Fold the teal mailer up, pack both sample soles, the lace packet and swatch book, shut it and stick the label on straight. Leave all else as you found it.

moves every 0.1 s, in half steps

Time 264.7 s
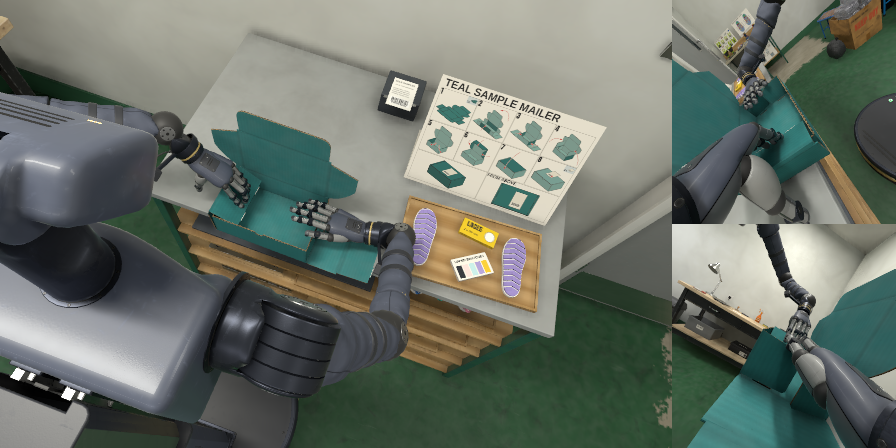C562 R516757371437577506427438527029t552605575i527643596m504653602r482645597l460623585e546704298 L454742391501600500405501531096t515512623i521394624m504393625r487393622l472396602e361666381

hold
Rt499500500
Rt500500501
Rt501500500
Rt499500500
Lm499514502
hold
Rt501500500
Li500499499
Li500498499m500514502
Rt499500501
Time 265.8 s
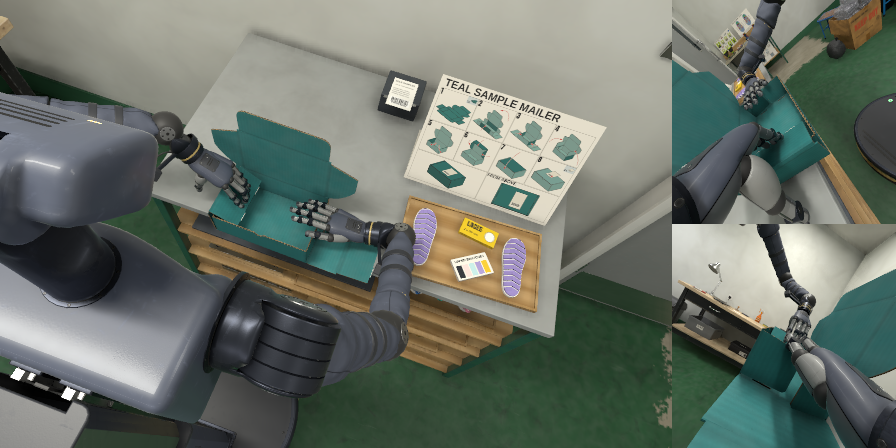C562 R516757371437577506427438527029t553605574i527643596m504653602r482645597l460623585e546704297 L454742391501600500405501531096t515512623i521394624m504393625r488393621l472396602e361666381

Li500497498
Rt498500501
Lm500515502
Li500497498
Li501496498
hold
hold
Li500496497m500516502
hold
hold
Li500495497
hold
Li500497498m500517502
Li500501500
hold
Li500501500
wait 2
Li500499500m499517502
hold
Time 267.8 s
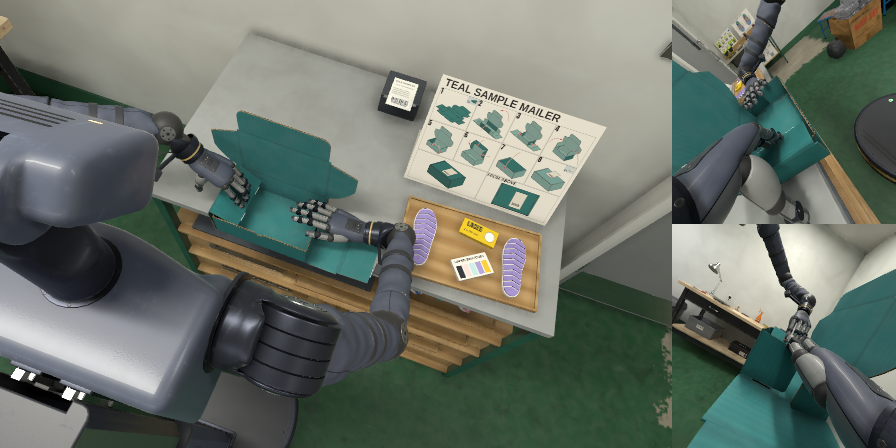C562 R516757371437577506427438527029t552605574i527643596m504653602r482645597l460623585e546704297 L454742391501600500405501531096t515512623i521395624m504393625r488393621l472396602e361666381

hold
Rl500496503
Lm500517502
hold
Rl499499502
Rl499500501 L491512505
Rl499499502
Rl499496504 Li501500500
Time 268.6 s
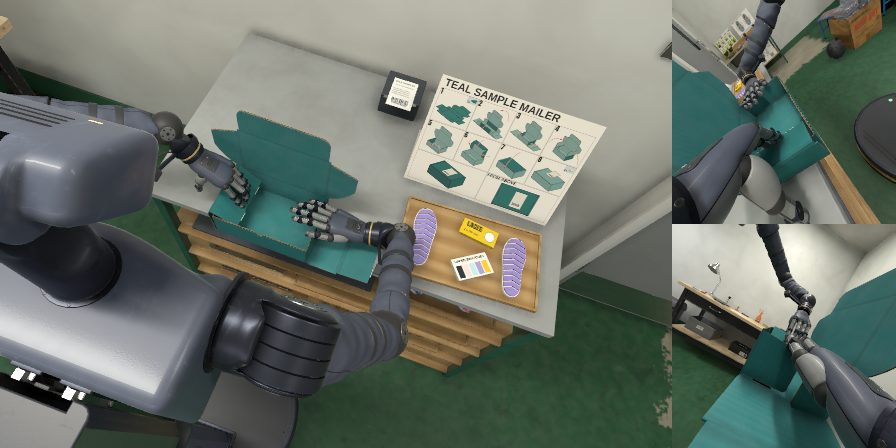C562 R516757371437577506427438528028t552605574i527643596m504653602r482645597l460623584e546704298 L454742391501600500405501531096t515512623i521394624m504393625r488393621l472396602e361666381

Rl499496504
hold
Rl500496504
hold
Lm500517501
hold
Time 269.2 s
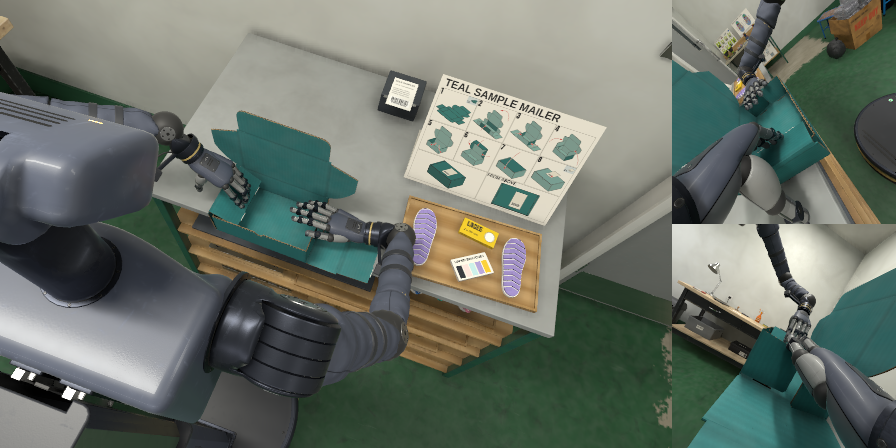C562 R516757371437577506427438528028t552605574i527643596m504653602r482645597l461621587e546704298 L454742391501600500405501531096t515512623i522394624m504394625r488393621l472396602e361666381

Rl499498503
hold
Li499500500
Rl499499502
hold
Rl499498502
Rl499498503 Lm500516502
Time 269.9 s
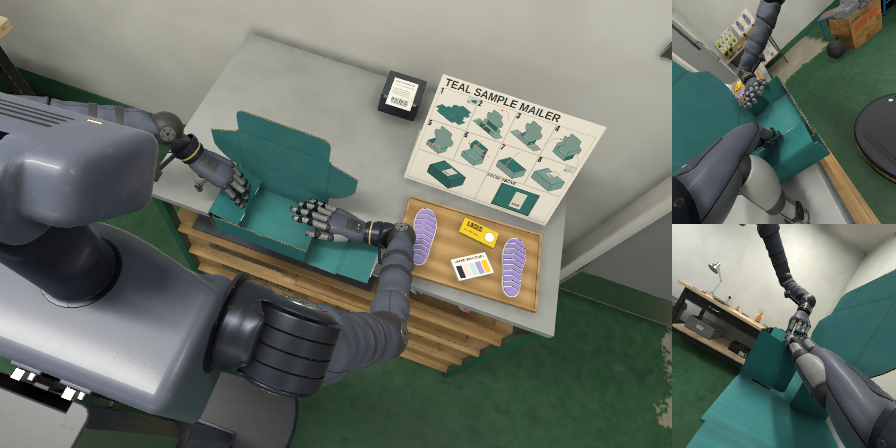C562 R516756371437577507427437527029t552605575i527643596m504653602r482645597l460624584e546704297 L454742391501600500405501531096t515512623i521394624m504394625r488393621l472396602e361666381

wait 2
Rt499500500
Rl499498502
hold
Rl499497503
Rt501500501l500496505
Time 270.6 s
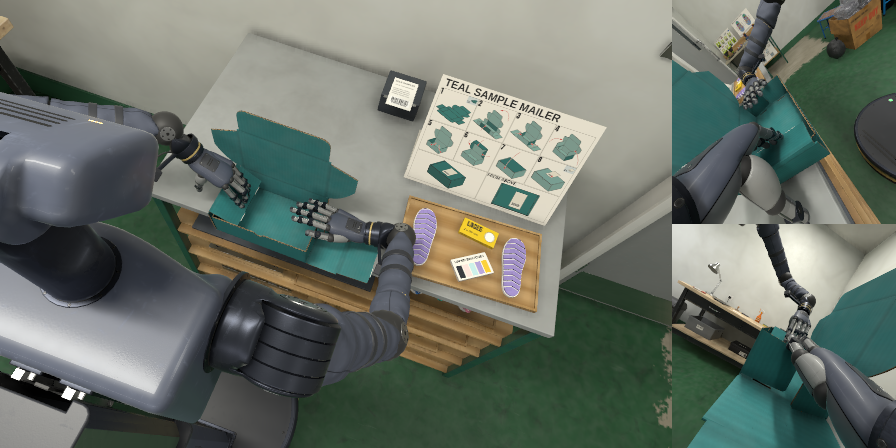C562 R516757371437577506427438528028t551605574i527643596m504653602r482645597l460624584e546704298 L454743391501600500405501531096t515512623i521394624m504394625r488393621l472396602e361666381

Rl500495505
Rt499500501
Rt499500500l499496504
Rt500499500
Rt499499501 Li500501500
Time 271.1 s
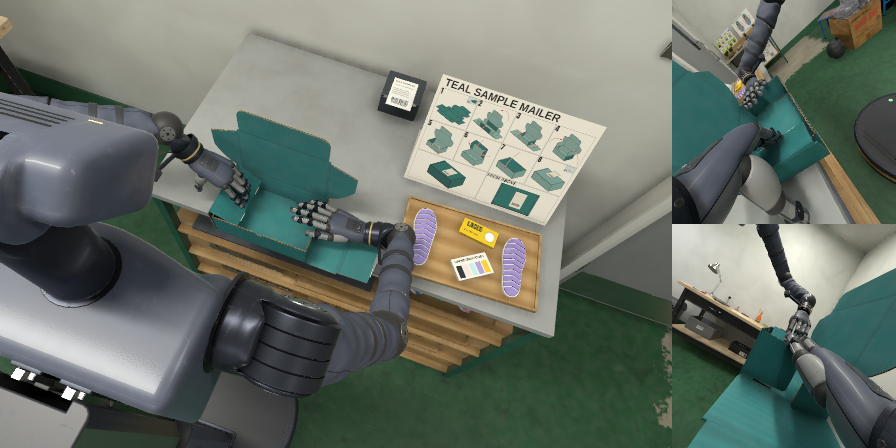C562 R516757371437577506427438528028t551605574i527643596m504653602r482645597l460622586e546704298 L454743391501600500405501531096t515512623i521394624m504394625r488393621l472396602e361666381

Rt500499501
Rl499498503 Lm500516502
hold
hold
Rt501500501l499497503
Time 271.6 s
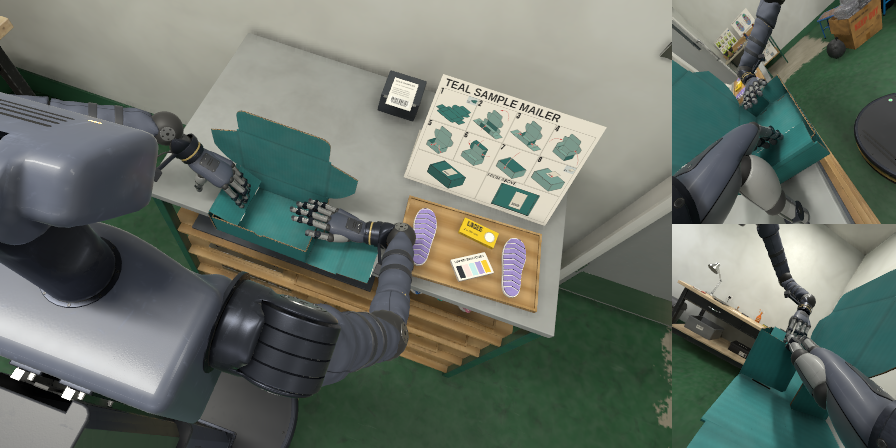C562 R516757371437577506427438527029t551605574i527643596m504653602r482645597l460623585e546704298 L454743391501600500405501531096t515512623i521394624m504394625r488393621l472396602e361666381

Rl499498502
Rt499500501l499497503
hold
Rt499499501l500497503
Rt499500501
Rt500500501
Rl499497503 Li501501500m500515501
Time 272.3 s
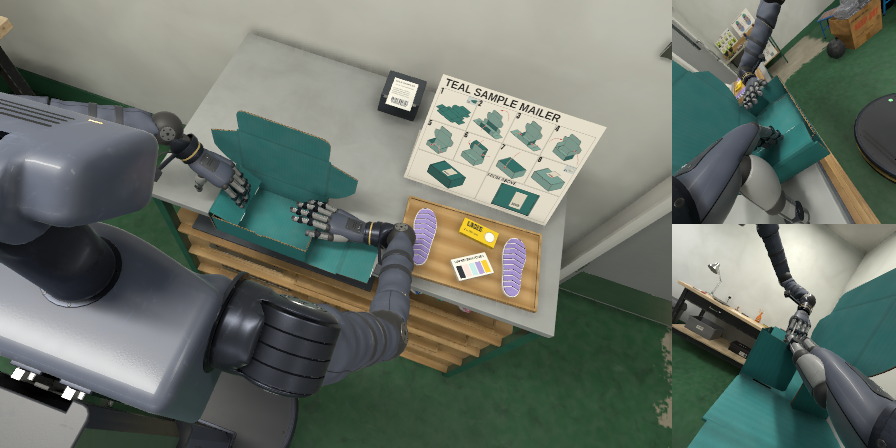C562 R516757371437577506427438528028t552605575i527643596m504653602r482645597l460622586e546704298 L454743391501600500405501531096t515512623i521394624m504394625r488393621l472396602e361666381

Rt500499500
Rt498500500l499497504
Rt501499500 Li500502501m500515502
Rt499500501l499498503 Li500504501
Rl499498502 Li499505502
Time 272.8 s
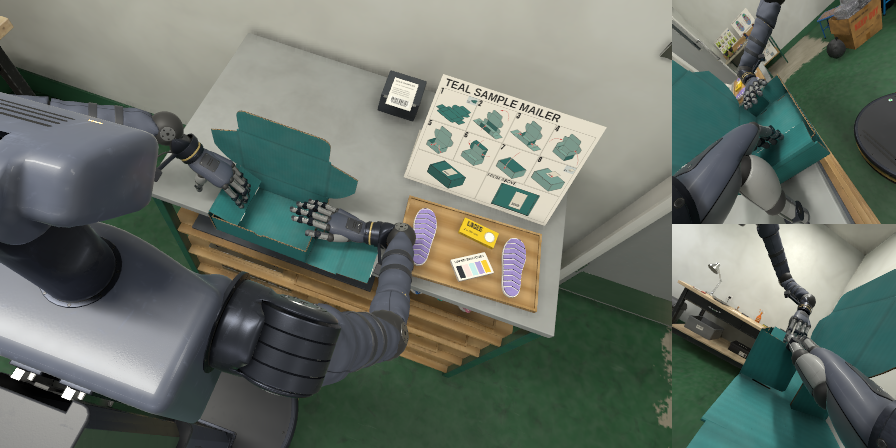C562 R516757371437577506427438527028t552605574i527643596m504653602r482645597l460623585e546704298 L454743391501600500405501531096t515512623i522395624m504394625r488393621l472396602e361666381

Rl499498502 Lt500494502i499508503m500513501r500503500l500502501
L497510503499502506500t500483502i499516502m500514500r500511500l500508504
Rt499500500 L502506501499504506500t500483501i500515501m500513500r500512500l500508504
L502508501t500488500m500513500r500512500
L502508501t500490500i500512500m500513501r500512500l500506503
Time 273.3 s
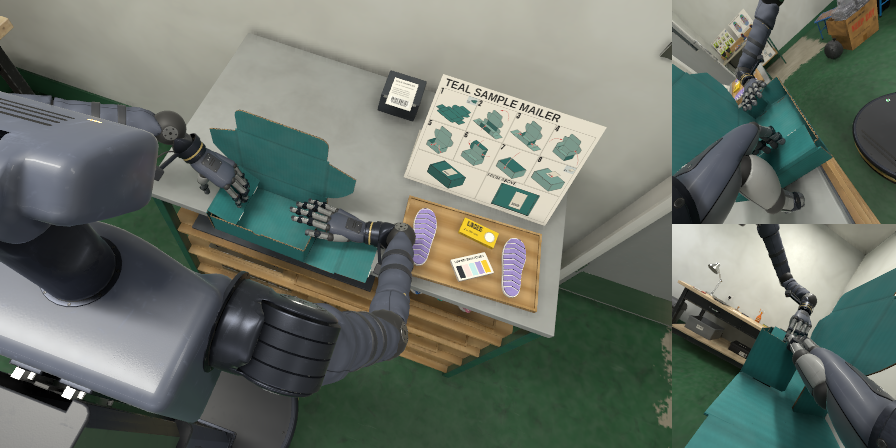C562 R516757371437577506427438527028t550605574i527643596m504653602r482645597l460623585e546704298 L455742391500600500406500533077t515496625i521404625m504402625r488405622l472403606e362666382

Rl500497503 L500508500t500487500i500513500m500513500r500512500l500513503
Rt499500501 L500508500t500487500i500513500m500513500r500512500l500518502
L499510502t500490500i500513500m500512500r500512500
Rl499497504 L499510502t500498500i500513500m500512500r500512500l500504500
L497510501t500499500i500513500m500512500r500506500l500504500
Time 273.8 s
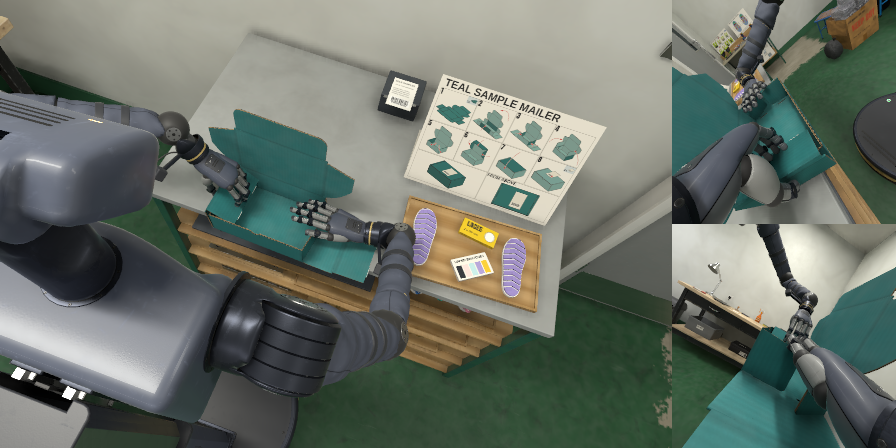C562 R516757371437577506427438528028t550606574i527643596m504653602r482645597l460623585e546704298 L457742390500600500406500533049t515480625i521418625m503414625r487421622l472422609e363666382

Rl499497504 L500510500t500503500i500511500m501512500r500505500
L500510500t500494499i500503500m501501500r500500499l500497500
Rt501500500l499497503 L500510500r500498500
L500510500m500499499
Rt502499500 L503510499
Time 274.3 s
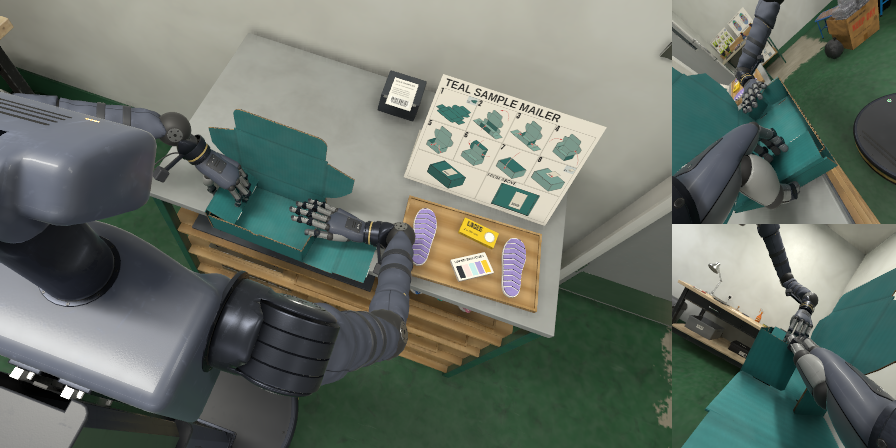C562 R515757371437577506427438527028t550606574i527643596m504653602r482645597l460623585e546704298 L457742390500600500405500533048t515481624i521420625m504416625r487422622l472420609e364666383

Rt503499500 L508508497r500501500
Rt504498500 L510508498
Rt502499500 L510506498
L510506496500502500500t501490499m500501500
Rt503499501 L510506496
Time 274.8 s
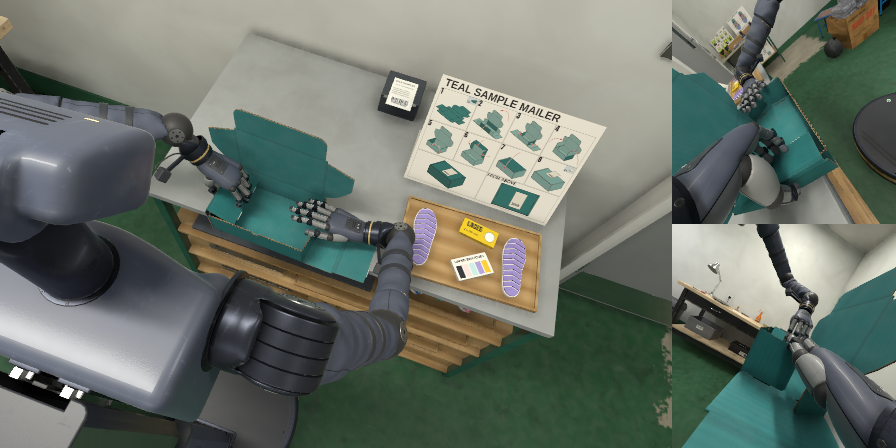C562 R515757371437577506427438528028t551605574i527643596m504653602r482645597l460623585e546704298 L458743390499600500406499533049t515483625i521422625m504417625r487423622l472420609e365667383

Rt502499501 L513506495t501487498i500502500
L515506496t501485498m500501500
L515506496t501484497i500503500
Rt501499501 Lt500484497i500504500m500501500
Lt500481496i500507499m500503499r500502499l500502500
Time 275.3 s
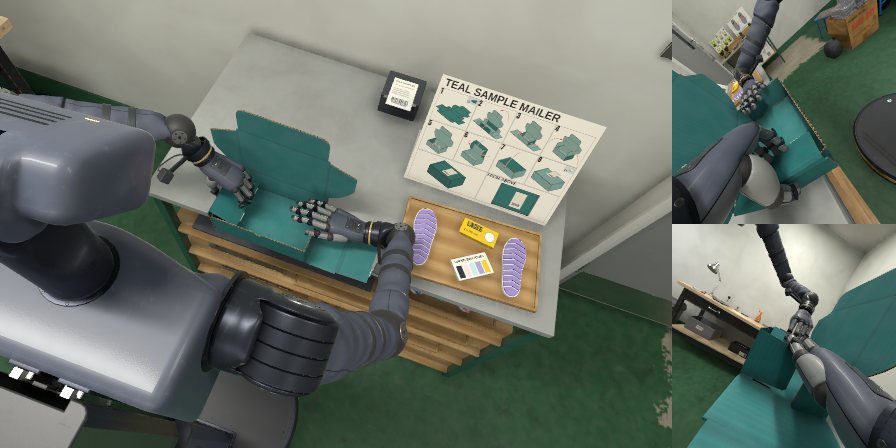C562 R515757371436577506427438528028t551605574i527643596m504653602r482645597l460623585e546704298 L459743389499600500406499533048t516483624i521421626m504418625r487423622l472420609e366667383

L506510496t500480496
Rt500499501 L505516498t500480496i500508499m500503500r500502500
L505520498t500478495
L504526500t501479496i500509499m500503500
Rt500500501 L503526499
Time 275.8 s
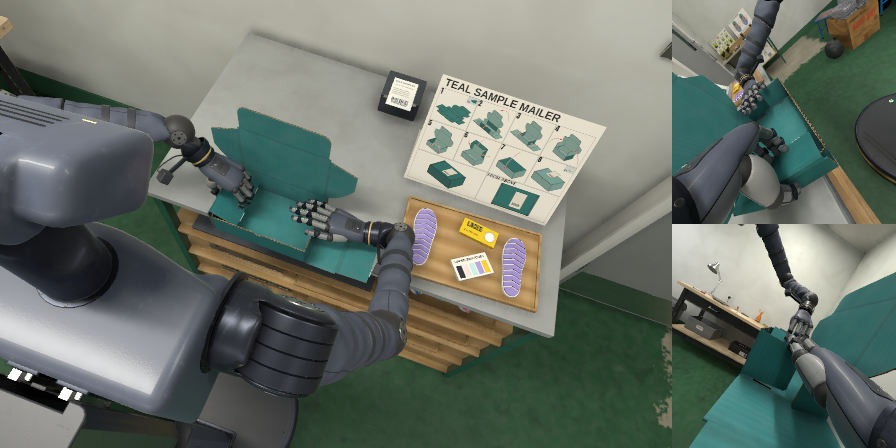C562 R515757371437577506427438528028t549605574i527643596m504653602r482645597l460623585e546703298 L459743389500600500406500533047t516483624i521422625m504420624r487425621l472422609e366668383

Rl500498503 L503526499t500485498i500505500m500501501r500499500
Rt500500501 Lt500491499i500502500m500499501
hold
Rt501499500l500496504 L503524499
Rt502499500l500495505 L500510500
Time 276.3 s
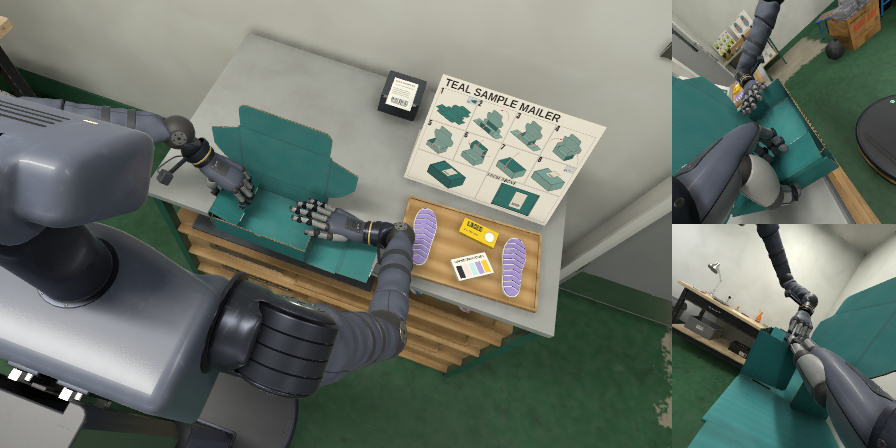C562 R515756371437577506427438527028t549606575i527643596m504653602r482645597l460623585e546704298 L460743389501600500406501533049t515484624i521422625m504419625r487424621l472422609e366668383

Rt503499500l500497504 L498492499
R501518498l500498502 L498484499e498484506
R500518496t501499501 L500484500500500500500t500492499i500504500m500502500e496484505
L502490501499500497500m500503499r500501500
L502494501497500497500i500505500
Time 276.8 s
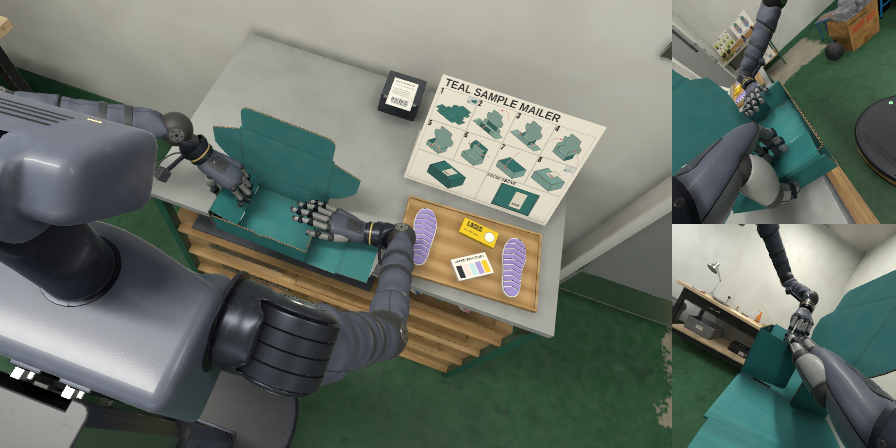C562 R516757371436577506427437528028t550606574i527643596m504653602r482645597l461622585e546704298 L459740389501600499406501533046t515481624i521421625m504418625r487424621l472422609e365666383

L504496502t501493499i500505500l500501500
Rt501499502l498497503 Lt501491498i500505499r500501500
Rt500499502 Lt501489498i500505499m500501500l500501500
Lt502488498i500505499m500502500
Rt501499502l499497503 Lt502487498i500506499r500501500
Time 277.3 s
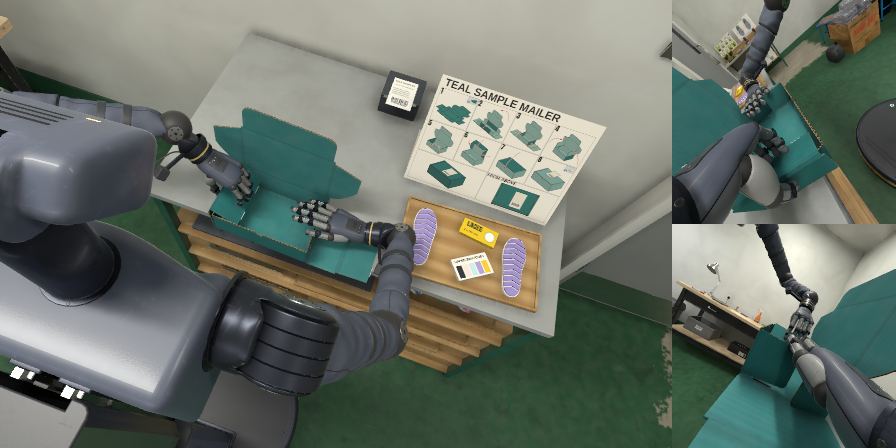C562 R516757371436577506427437528028t550606574i527643596m504653602r482645597l460622586e546704298 L459740389502600498406502533042t515480624i521423625m504421625r487425621l472423609e364666383

Lt502486497l500501500
Lt502485497i499507499m500502500r500501500
Lt502484497i499508499r500502500
Rt500499501 L504502502500500500500t502483496m500503500
L500502500497500492500t502481496i500509499r500502500l500501500
R498516499t502498501l499499502 L494502498493500482500t502480496i500509499m500503500
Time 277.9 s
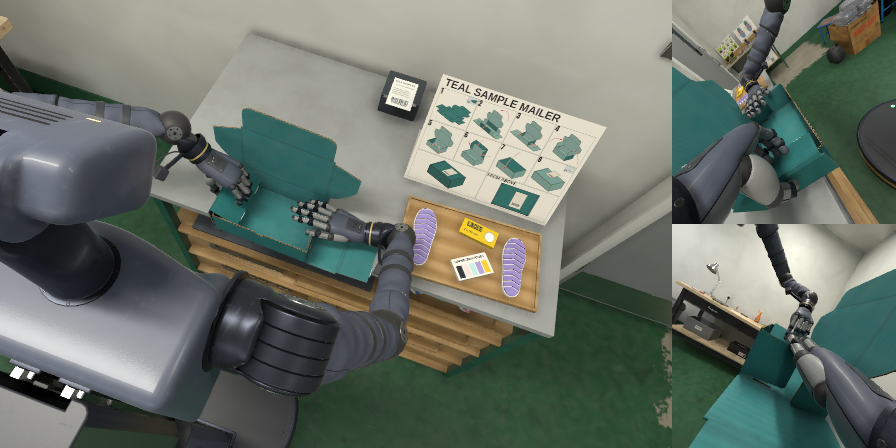C562 R516757371436577506427437528027t550606574i527643596m504653602r482645597l460621586e546704298 L459740389505600498406505533039t515478624i521425625m504422625r488427621l472424609e363666382

R497516501t503498501 L494504498491500475500t502479495i500510499m500504500r500502500l500502500
Rt504497501l499499502 L495504502491500470500t501479494i500511498m500504499r500502500
R500516500t503498501l498498502 L496504505489500469500t501479494i500512498m500505499r500502500l500503500
Rl498499501 L498504506488500471500t501479494i500512498r500503500
R502518501t505498501 L503502503493500480500t500481495i499510498
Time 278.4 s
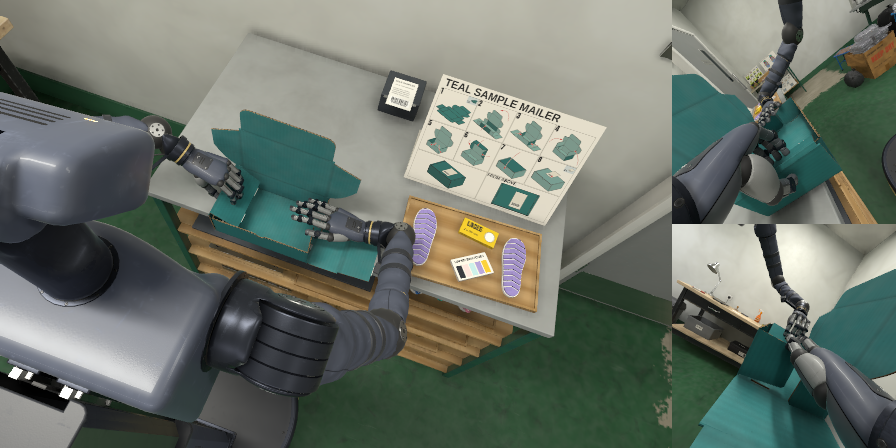C562 R516757372436577506427437528029t552604574i527643596m504653602r482645597l460624584e546703298 L457740389531594488411533531028t517472623i521429625m504428624r488430621l472427609e356675373

Rt502499502l498498502 L506502502t499487497i499506499m500499500
Rt502499501l498498503 Lt499493498i500503499
Rt500499502l498497503 Lt498496499i500502500m500497501r500499500
R501516498t498500501l498497504 Lt498498500i500501500m500497501
Lt498498500i500499500
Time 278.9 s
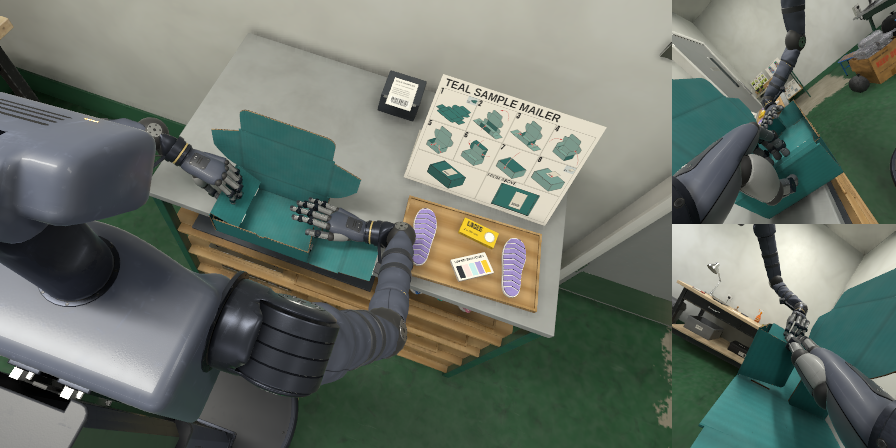C562 R516757372436577506427437528029t552605574i527643596m504653602r482645597l460624584e546703298 L457740388534593488412536531030t516473624i521430625m504426625r488431621l472427609e355676372

Lt498498500
Rl498495505 Lt498498499m500499500
Rl498494506 Li500499500
Rl498496504 Lt498498499m500499500
Lt499496499i500501500
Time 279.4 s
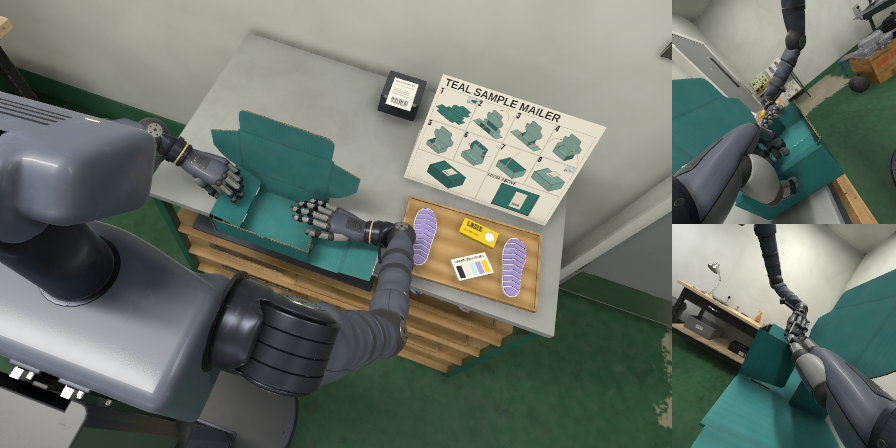C562 R516757372437577507427437527028t551605574i527643596m504653602r482645597l460622586e546703298 L458740388534593488412536531035t516476624i521428625m504424625r487430622l472427609e355676372

Lt499491499i500503500m500501500r500501500
Lt501486497i500505499m500503499
R500518500 L504504502
R500520500494500499500l499498502 L506506502t500490498i500503500m500501500
R500522500496500500500 L506508502t499495499i500500501m500499501
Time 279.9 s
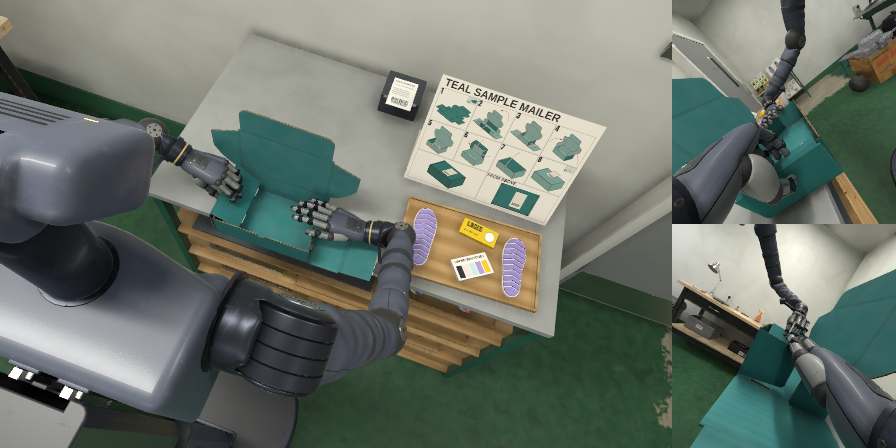C562 R516757372437577507427437527028t550605574i527643596m504653602r482645597l460623585e546703298 L457740389534593488412536531029t516473624i521430625m504426624r488431621l472427609e355676372

R502524501496500500500 L507508503t499497500i500499501m500498501r500499500
Rt501499502 Lt499498500i500499500
L510506502t499498500i500499500
Rt502498502 L510506502i500499500m500499500
Rl499497504 L513506501t499497499i500499500
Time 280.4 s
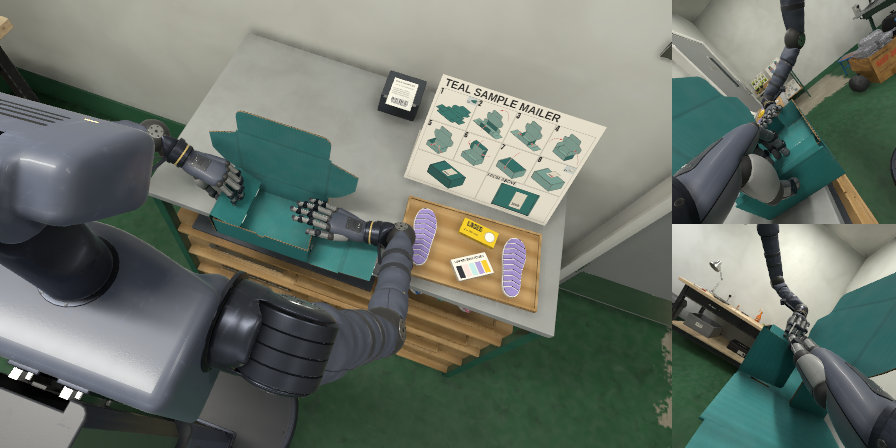C562 R516757372437577509427437525027t548606574i527643596m504653602r482645597l460623584e546703299 L458741389534593488412536531036t517477625i521429625m504424625r487430622l472427609e356677372

Rt503498502 Li500499500
Rt503498502 Lt498499499i500501500m500502500r500498500l500499500
Rl499497503 Li500501500m500505500
Rl498497503 L507504503
Rl498497503 L506504502498500499500
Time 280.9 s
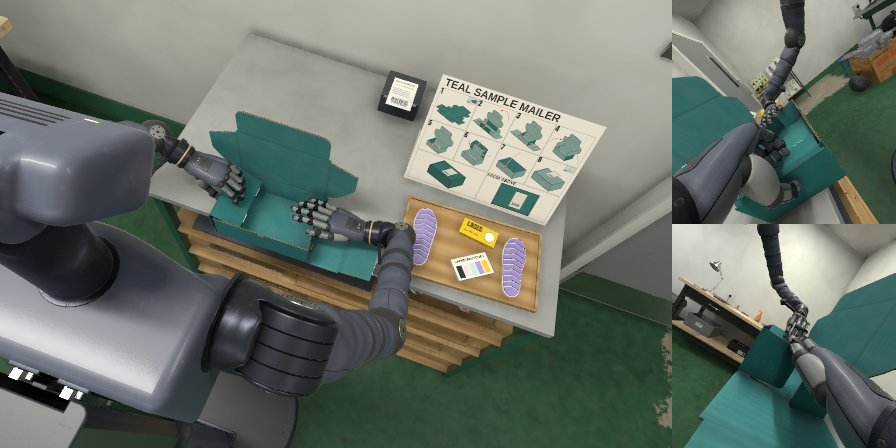C562 R516757373437577509426437525027t548606574i527643596m504653602r482645597l460624584e546703299 L459741389534593488412536531038t516481625i521429625m504428625r487428622l472427609e357677372

R499520497t502498502l498496505 Lt498495499
Rl498495505 Lt498494499
R501520498494500499500l498495505 L502502505498500495500t498493499
R500520500494500498500t502499501l498495505 L499502506498500490500
R501518503496500498500t504498501 L498500506496500490500t498493499
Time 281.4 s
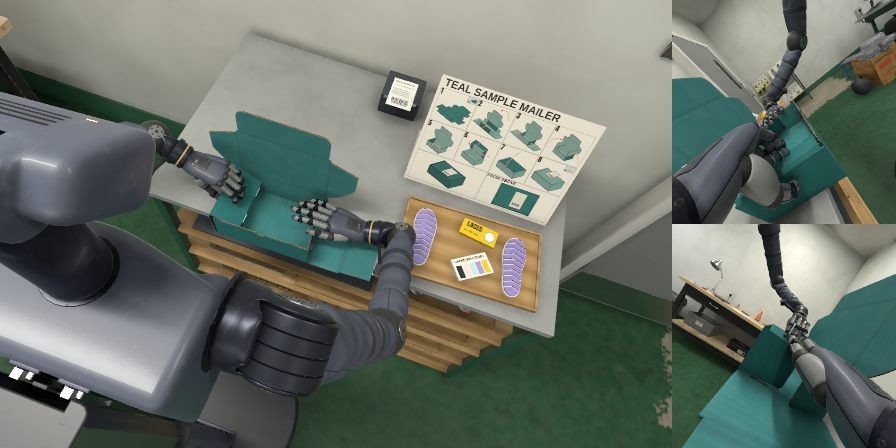C562 R516757373438578510426438525028t547606574i527643596m504653602r482645597l460622586e546704298 L458741389538592487413540530036t516480624i521429625m504429625r487428622l472427609e356679371

R502516501t503499501 L497500503496500490500t497493499
R502514501496500498500t503499502l499498502 L498500506498500490500
R499514502498500499500t503498502 L498500506498500490500t498494500
Rl499499501
Rt502498501 Lt500496500
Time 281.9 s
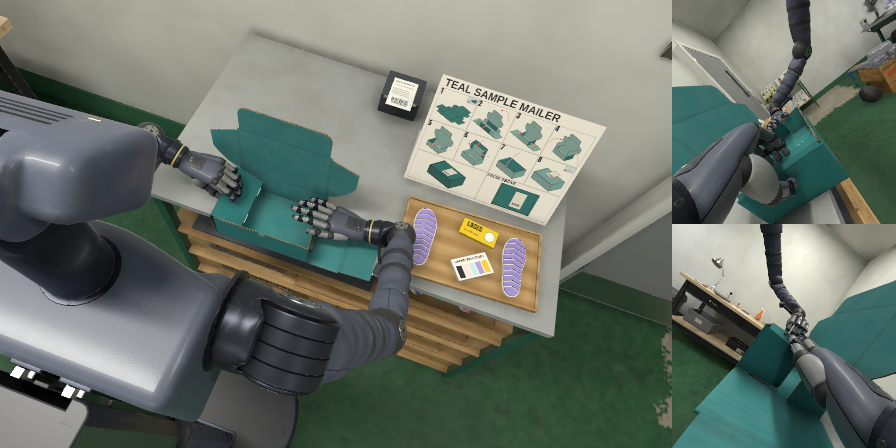C562 R516757374438578512426437523027t548606574i527643596m504653602r482645597l460621587e546704298 L457741389545588485417548529032t514476624i521429625m504429625r487428622l472427609e355682368

Rt501499501
Rl500499501 Lt500498499
hold
Rl500499501 Lt501499499
R502502501500500500500 Lt501499500
hold
Lt501499500
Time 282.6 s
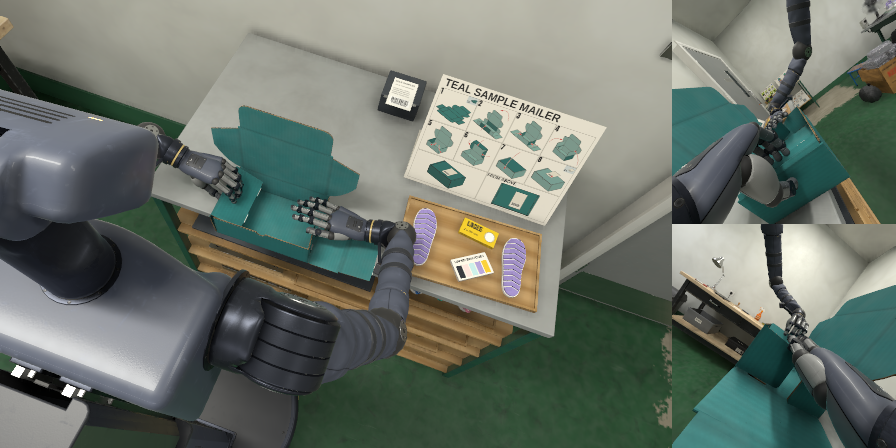C562 R517757374438578513426437523028t548606575i527643596m504653602r482645597l460622586e546704298 L458741389545588485417548529033t515476624i521429625m504429625r487428622l472427609e355682368

Rt501500501
Lt500499500
hold
R499508497496500500500t502499500l501500500 L503502499501500503500t501500500
R498516495491500501500 L507502499502500505500
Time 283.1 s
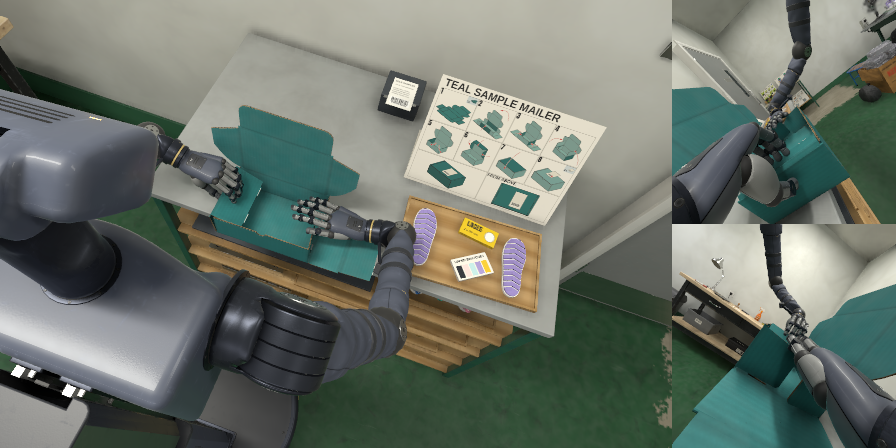C562 R517757374438578512426437523027t549606575i527643596m504653602r482645597l460622586e546704299 L457741389545588485417547529033t515477624i521429625m504429625r487428622l472427609e355681368

R498518495492500499500t503498500 L506500501499500502500
R499516497497500497500t504498500l499500501 L501500503498500495500
Rt504498501 L498500504t500499500
L499500502499500497500
Rt503499502l498498502
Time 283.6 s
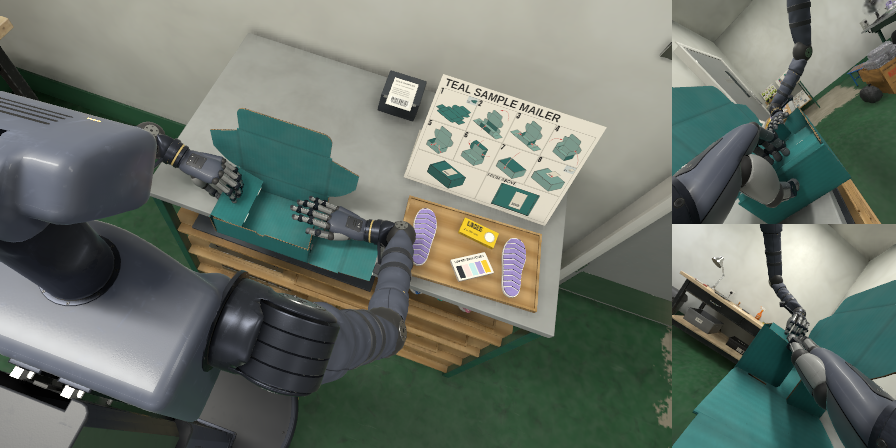C562 R516757374439578512425438523028t550606573i527643596m504653602r482645597l461625582e546704299 L458740389546588485417548529035t515478625i521429625m504429625r487428622l472427609e355682368

Rl498498503 L501502503
Rt501499502l498497503
Rt501498502l498497504
Rt501498502l498498502
Rl499497503
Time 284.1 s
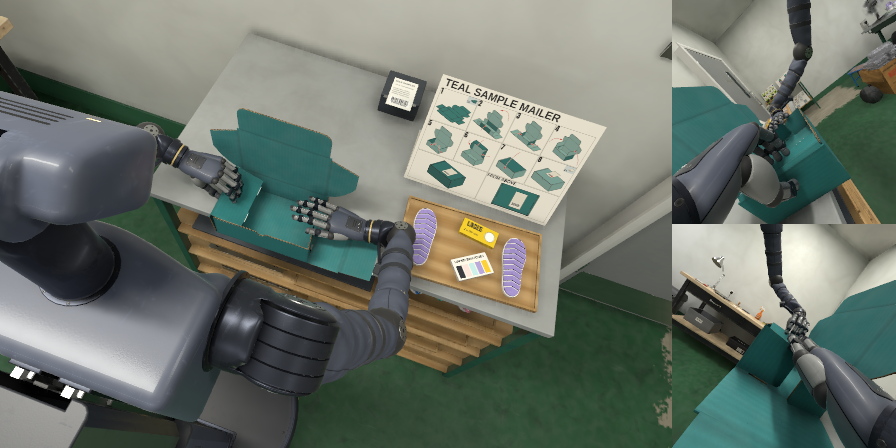C562 R516757374439578512425438523027t548606574i527643596m504653602r482645597l459624584e546704298 L458740389546588485418548529035t515478625i521429625m504429625r487428622l472427609e355682368

Rt504497502
R499514497l499496504 Lt500498499
R500512496t504498502 L504502502
R500512496493500501500t503498502
Rt503498502l500497503 Lt500498500
